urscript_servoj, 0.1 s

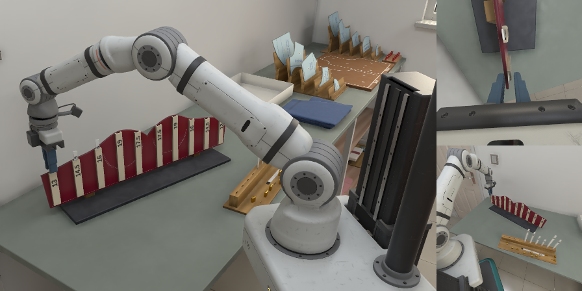R joints 37 55 63 0 62 -64, 618 -412 162, 0 0 -100, -46 89 0, 16. Torso joints 532. Base. Camera 461 682 768, -25 -85 -46, -97 26 4
servoj([0.6373, 0.9527, 1.0981, 0.0052, 1.0905, -1.1133])
rq_move(219)
set_torso([0.532])
set_base([0.000, 0.000, 0.0000])

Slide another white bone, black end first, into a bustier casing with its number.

servoj([0.6323, 0.8906, 1.1429, 0.0013, 1.1041, -1.1109])
rq_move(205)
